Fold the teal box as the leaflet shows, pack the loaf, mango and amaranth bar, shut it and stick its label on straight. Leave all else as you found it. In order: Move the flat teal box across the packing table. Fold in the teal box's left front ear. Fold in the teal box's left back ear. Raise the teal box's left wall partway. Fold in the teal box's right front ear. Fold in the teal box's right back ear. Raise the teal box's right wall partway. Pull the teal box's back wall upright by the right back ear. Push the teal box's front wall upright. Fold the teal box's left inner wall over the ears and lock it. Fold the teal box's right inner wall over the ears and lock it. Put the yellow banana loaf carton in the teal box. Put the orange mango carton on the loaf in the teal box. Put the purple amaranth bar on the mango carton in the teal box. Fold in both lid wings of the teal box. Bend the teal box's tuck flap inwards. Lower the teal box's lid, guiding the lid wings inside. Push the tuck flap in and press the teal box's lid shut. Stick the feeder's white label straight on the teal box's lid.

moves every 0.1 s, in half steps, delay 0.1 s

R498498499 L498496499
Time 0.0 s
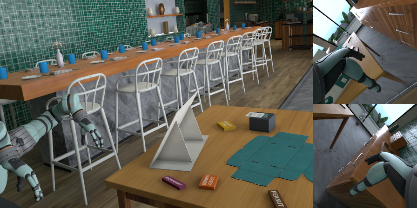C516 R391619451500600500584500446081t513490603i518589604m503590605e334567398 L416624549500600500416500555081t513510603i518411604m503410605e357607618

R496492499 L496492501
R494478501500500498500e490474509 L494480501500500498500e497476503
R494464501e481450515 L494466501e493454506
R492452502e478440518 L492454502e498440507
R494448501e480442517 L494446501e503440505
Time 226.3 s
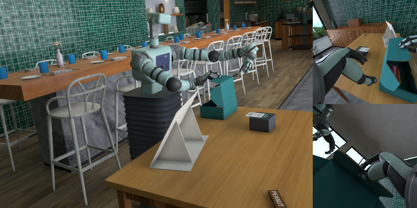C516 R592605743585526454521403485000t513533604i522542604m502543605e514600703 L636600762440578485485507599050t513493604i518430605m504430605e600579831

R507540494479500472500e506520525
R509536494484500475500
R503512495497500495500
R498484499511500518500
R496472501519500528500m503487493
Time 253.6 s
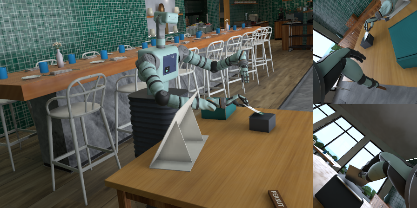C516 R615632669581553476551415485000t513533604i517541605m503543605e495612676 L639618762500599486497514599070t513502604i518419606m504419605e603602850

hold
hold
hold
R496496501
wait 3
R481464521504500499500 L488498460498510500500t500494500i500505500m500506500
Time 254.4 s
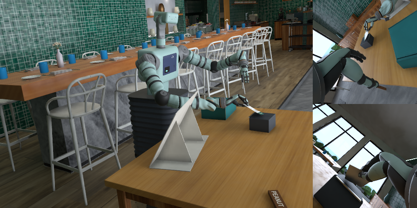C516 R615632669581553476551415485000t513533604i517541605m503543605e495612676 L638618762501599486497514599070t513502604i518419606m504419605e603602850

R461434543508498498500e465484476 L478498419496520501500t500488500i500510500m500512500
R449434552510498498500e460480473 L472498404496524499500t500488500i500511500m500512500
R444444559512498497500e460488481 L472498402496524499500t500488500i500511500m500511500
R441458568512496497500e461500491 L472498404496524501500t500496500i500504500m500505500
R438470573509496496500e461510501 L473498406496524501500t500496500i500505500m500504500
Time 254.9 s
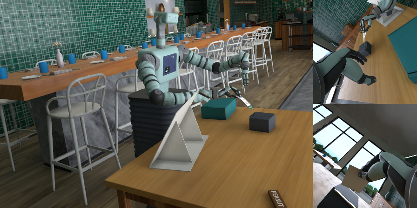C516 R605620680582553481550416480000t513533604i517541605m503543605e486609671 L634619743497599483514517598046t513490605i518431606m504432605e605602832

R436484573509496496500e461518510 L475498407496524499500t500501500i500501500m499500500
R434494576510496498500e461526516 L475498405496524499500t501491499i500508499m500503500
R434504574510498498500t503509497i500497498e462532522 L475500405496522499500t500499500i500502500m500501500
R439510569509498496500e465534523 L477500413496520499500t500492499i500506499m500503500
R462506544e477522516 L483498449498514499500t499502500i500498500m500500501
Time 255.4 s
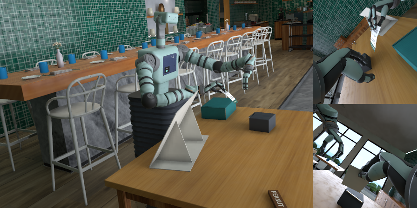C516 R587617699584553488549417473000t513533604i517541605m503543605e475615673 L627619716492598482536520591033t513483604i518438605m503436605e602596804

R486500518502498500500 L492496485t500502500m500499500
R499498506 Lm500499500
hold
L501498504
hold
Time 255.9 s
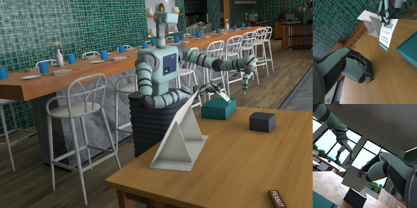C516 R583618705585552490548417471000t513533604i518541605m503543605e472617675 L625619709492598481541520589036t513485604i518436605m503436605e600592796

B498503500
B491512500
B481525500
B473535500
B468541501
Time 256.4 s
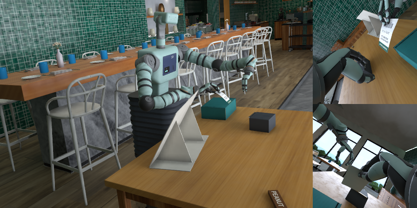C516 R582619709585553491548417471000t513533604i518541605m503543605e471617682 L625620714492598482541520589036t513485604i518436605m503436605e600592804

B468541501
B472536500
B479527500
B489514500
hold
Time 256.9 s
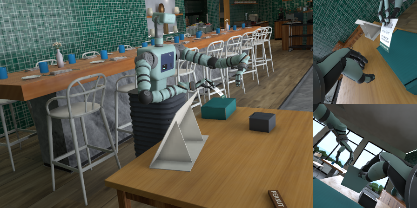C516 R580617738585552490548417472000t513533604i518541605m503543605e469617707 L623619743492598481541521589036t513485604i518436605m503436605e597591828

hold
hold
hold
hold
hold
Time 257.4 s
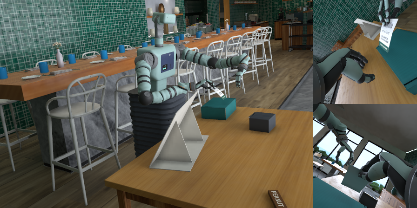C516 R580618737585552491548417471000t513533604i518541605m503543605e469617708 L623620741492598482541520589036t513485604i518436605m503436605e597592829

hold
hold
R506530492509508496500
R510558489516514490500
R505552497e496536536 L490498502501498498500
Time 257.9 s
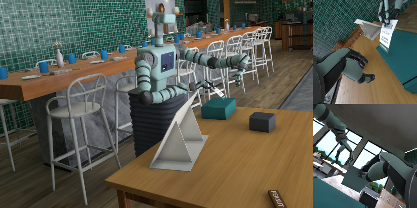C516 R580621737585552490546417468000t513533604i518541605m503543605e469620710 L623619742492598481541520589036t513485604i518436605m503436605e597592829

R497532505503504497500i499497498m501497498e499514515 L484498500507496494500
R491520506e496506507 L469500491514492488500
R489514507e494506508 L457504486517490486500
R489512507 L453508483516490488500
R491510506 L454512482514492490500
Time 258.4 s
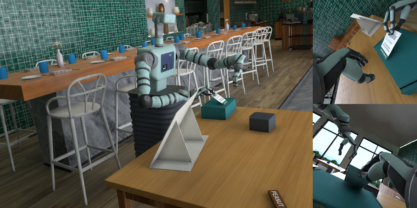C516 R580630737586549488542418462000t513533604i517541605m504543604e467625716 L617621740500600490537509592036t513485604i518436605m503436605e597593830

R495508505 L458516481509496494500
R497506503 L461520483503498497500
R497506503 L463522482
R497504503 L463524482
R497504503 L463524482
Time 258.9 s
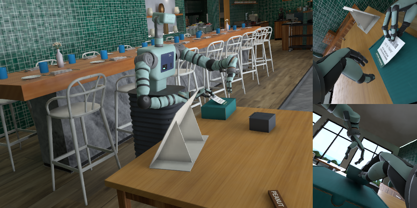C516 R579633738586549488542418462000t513533604i517541605m504543604e465626717 L606626735505600498534500594036t513485604i518436605m503436605e594595826

R497504503 L463524482
R497504505 L463522482
R497504505 L465520484
R499502502 L477512491
hold
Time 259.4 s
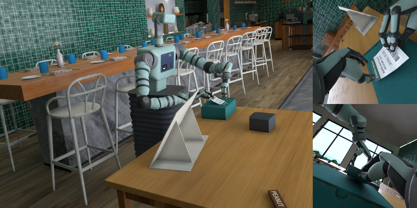C516 R578635738586549489542418462000t513533604i517541605m504543604e465627718 L596633729505600498534501594036t513485604i518436605m503436605e589599822

hold
R499496502 L500496502
hold
L499496502
hold
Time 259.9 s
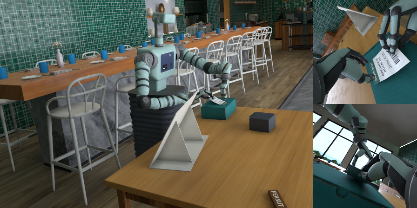C516 R578636738586549488542418462000t513533604i517541605m504543604e464627718 L595634729505600497534501594036t513485604i518436605m503436605e588599822

hold
R501496504
R501498506 L501498506
R499498504t503510496i500497498m499498499
hold
L499496502
hold
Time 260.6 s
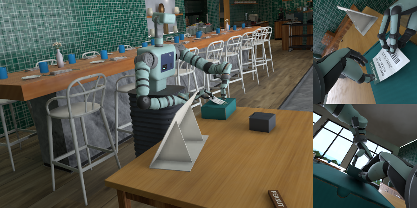C516 R578636738586549488542418462000t513533604i517541605m503543604e465627719 L596634729505600497534501594036t513485604i518436605m503436605e589599822

R499496502500498500500i500497498m500499500 L497500503
R497496505500494500500 L497508505
R495496505500492500500 L495514505
R495498503500490500500 L495516505
R497498503 L495510505
